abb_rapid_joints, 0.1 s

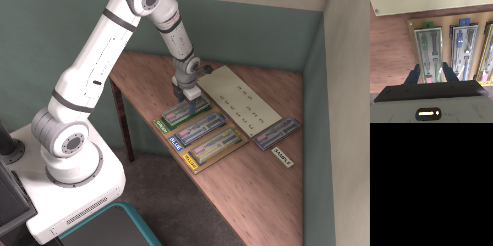R joints -7 42 118 0 20 10, 512 59 56, 0 0 -100, -4 -100 0, 57. Torso joints 572. Base. Camera -39 -668 1151, 36 49 -80, 80 -60 0
MoveAbsJ [-7.4,41.9,118.3,0.0,20.1,9.5], vmax, fine, tool0;
g_MoveTo 57.2;
Set_torso [572.1];
Set_base [0.0,0.0,0.0];

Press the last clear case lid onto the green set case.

MoveAbsJ [-7.3,41.8,118.3,0.2,20.1,9.3], vmax, fine, tool0;
g_MoveTo 48.7;
Set_base [0.1,0.0,0.0];
